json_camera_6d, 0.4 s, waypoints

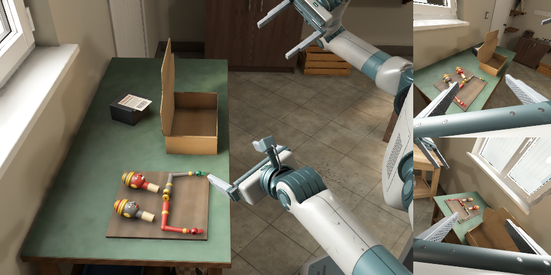R 210 -303 1212, -80 60 0, -57 -76 32, 128. L 70 60 942, -38 -13 91, 79 -56 25, 128. Base. Camera 967, 0 -78 -63
{"right": {"position": [0.210, -0.303, 1.212], "rotation": [-0.191, -0.254, -0.948, -0.567, -0.760, 0.318], "gripper": 0.128}, "left": {"position": [0.070, 0.060, 0.942], "rotation": [-0.478, -0.817, -0.322, 0.790, -0.560, 0.250], "gripper": 0.128}, "base": [0.000, 0.000, 0.000]}

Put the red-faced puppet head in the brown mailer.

{"right": {"position": [0.210, -0.303, 1.211], "rotation": [-0.190, -0.255, -0.948, -0.567, -0.760, 0.318], "gripper": 0.128}, "left": {"position": [0.069, 0.060, 0.942], "rotation": [-0.477, -0.818, -0.322, 0.790, -0.559, 0.251], "gripper": 0.128}, "base": [0.032, -0.119, 0.093]}
